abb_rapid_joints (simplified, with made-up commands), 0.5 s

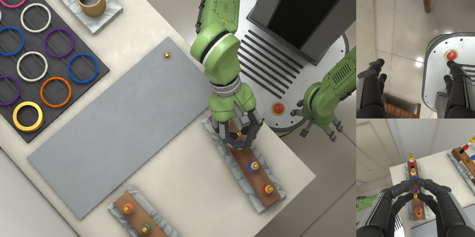R joints -27 -31 61 104 160 121 -156, 403 66 940, 31 56 -77, 87 -49 0, 0, tips 18 -6 146, 18 7 146, -18 11 147, -18 -13 146. L joints -9 -26 6 58 150 50 -81, 140 240 393, -2 20 -98, 0 -98 -20, 126, tips 18 74 147, 18 -74 147, -18 -74 147, -18 74 147. Torso joints 636. Base. Camera 589 38 2146, -11 -9 -99, -59 81 0
T_ROB_R: MoveAbsJ [-26.7,-31.4,60.9,103.9,159.6,121.3,-155.8], v10, fine, tool0;
T_ROB_R: g_MoveTo 0.0;
T_ROB_R: Set_thumb [18.4,-6.1,145.9];
T_ROB_R: Set_index [18.4,7.0,146.0];
T_ROB_R: Set_middle [-18.4,11.1,146.7];
T_ROB_R: Set_ring [-18.4,-12.8,146.4];
T_ROB_L: MoveAbsJ [-8.5,-26.1,6.3,58.2,149.8,49.5,-81.2], v10, fine, tool0;
T_ROB_L: g_MoveTo 126.1;
T_ROB_L: Set_thumb [18.4,74.0,146.6];
T_ROB_L: Set_index [18.4,-74.1,146.5];
T_ROB_L: Set_middle [-18.4,-74.1,146.5];
T_ROB_L: Set_ring [-18.4,74.1,146.5];
Set_torso [635.6];
Set_base [0.0,0.0,0.0];

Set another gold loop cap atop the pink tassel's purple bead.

T_ROB_R: MoveAbsJ [-26.7,-31.1,59.4,103.6,161.3,119.4,-155.5], v20, fine, tool0;
T_ROB_R: Set_thumb [18.4,-4.1,145.0];
T_ROB_R: Set_index [18.4,3.7,144.3];
T_ROB_R: Set_middle [-18.4,5.9,144.4];
T_ROB_R: Set_ring [-18.4,-7.8,144.3];
Set_base [-0.1,0.3,0.0];
